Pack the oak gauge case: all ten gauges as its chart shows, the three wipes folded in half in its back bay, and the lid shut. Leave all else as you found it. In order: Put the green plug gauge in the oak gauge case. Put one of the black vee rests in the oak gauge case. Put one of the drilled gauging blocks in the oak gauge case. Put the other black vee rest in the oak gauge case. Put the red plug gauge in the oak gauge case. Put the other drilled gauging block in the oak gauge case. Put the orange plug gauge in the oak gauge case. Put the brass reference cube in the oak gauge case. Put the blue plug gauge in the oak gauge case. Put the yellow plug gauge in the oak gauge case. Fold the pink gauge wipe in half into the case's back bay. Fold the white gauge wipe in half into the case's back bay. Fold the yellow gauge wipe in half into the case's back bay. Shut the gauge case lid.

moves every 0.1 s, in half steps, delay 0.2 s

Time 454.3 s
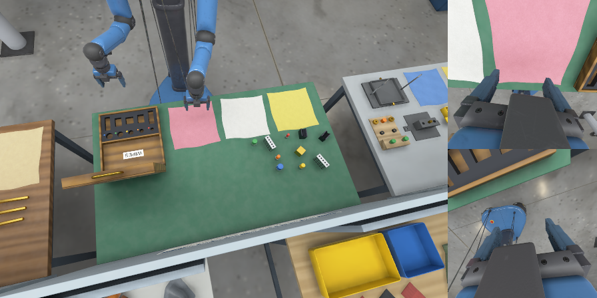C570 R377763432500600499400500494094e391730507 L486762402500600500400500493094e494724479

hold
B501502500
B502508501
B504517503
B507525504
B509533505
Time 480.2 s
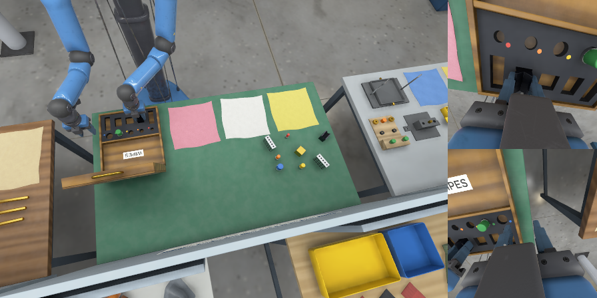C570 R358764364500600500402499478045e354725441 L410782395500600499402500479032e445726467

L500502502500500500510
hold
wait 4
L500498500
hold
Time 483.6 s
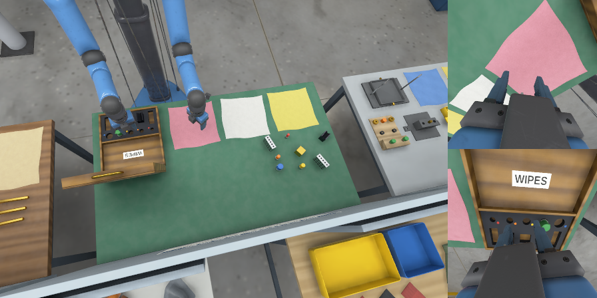C570 R407763370500600500411500454048e370722438 L490764380499600500427499568056e468722455

hold
hold
L500500500
hold
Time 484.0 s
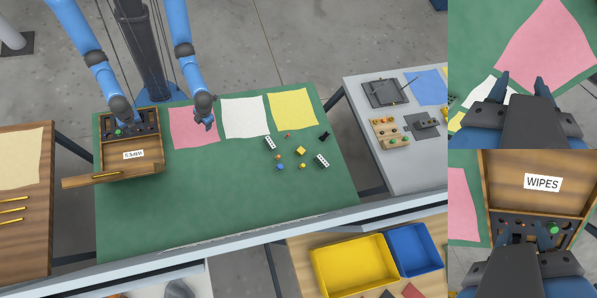C570 R412764370500600500412500452048e372721437 L494764379500600501431499573056e470721453

hold
hold
hold
hold
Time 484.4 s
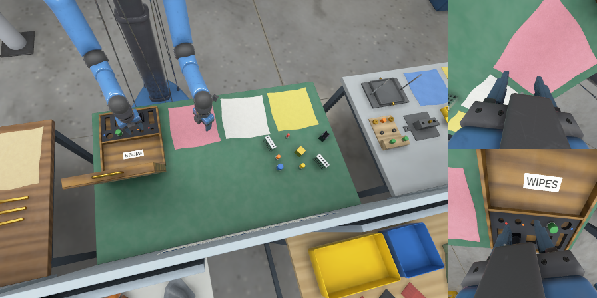C570 R412764370500600500412500452048e372721437 L494764379500600501431500572056e470721453

B500503500
B501508500
B502515500
B504522500
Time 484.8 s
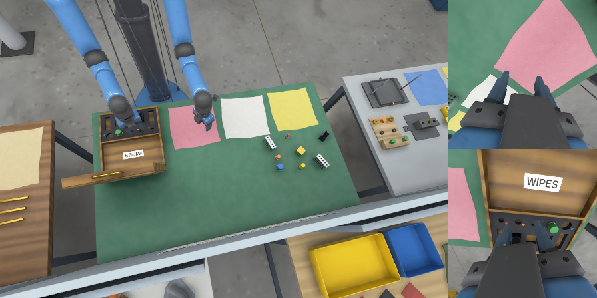C570 R412764370500600500412500452048e372721437 L495764379500600501431500572056e470721453

B504528500
B505533499
B506538499
B507543500
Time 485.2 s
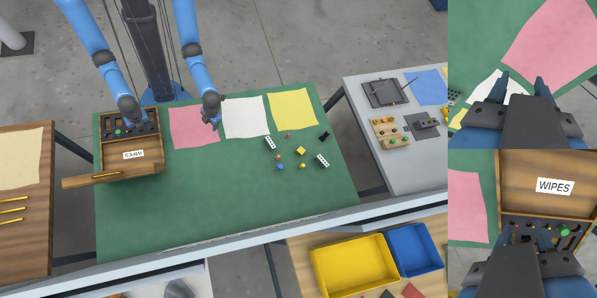C570 R423764371500600500412500452048e381721437 L505764380500600501431500572056e479721454

B507547500
B507551499
B508555499
B509559500
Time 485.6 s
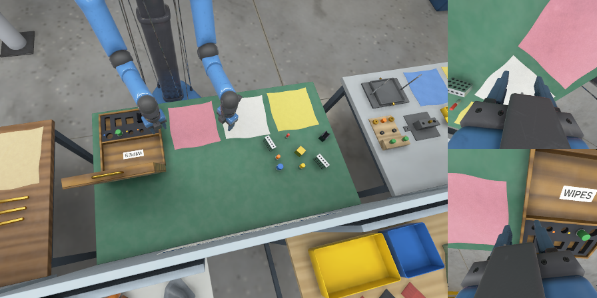C570 R442764372500600500412500452048e400721438 L525764381500600501431500572056e498721455

B510562500
B510563499
R502500500 B510565499
B510567500
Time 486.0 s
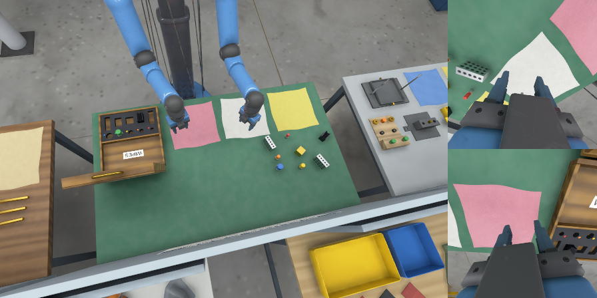C570 R469763373500600500412500452048e426721440 L552764382500600500431500573056e524721456

B510567500
B510566499
B509565499
B509565500
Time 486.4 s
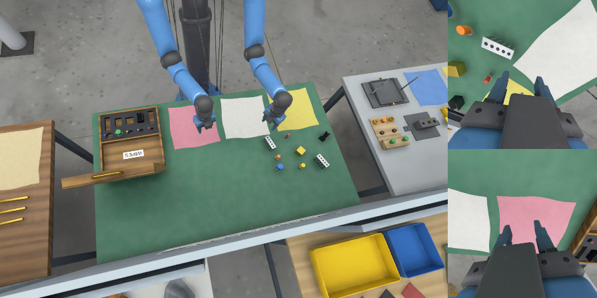C570 R499764374500600500412500453048e456721441 L581764383500600500431500573056e554721457

B510564500
B510561499
B509557499
B508554499
